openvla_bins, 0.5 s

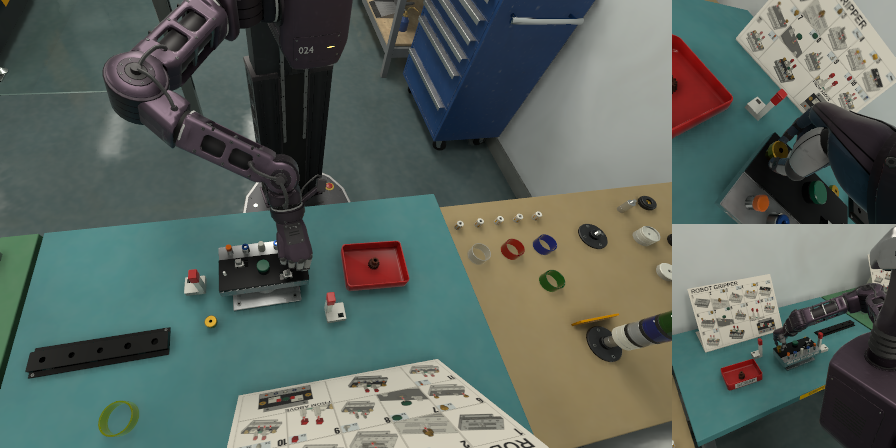R -75 78 709, -10 51 85, 31 83 -46, 9, tips 11 23 104, 13 54 105, 6 37 58, -8 34 52, -17 33 47. Base. Camera 749, 10 -51 -85

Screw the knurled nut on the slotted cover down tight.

128 128 128 127 136 140 0 128 128 128 128 128 128 128 128 126 128 128 126 127 128 126 128 128 128
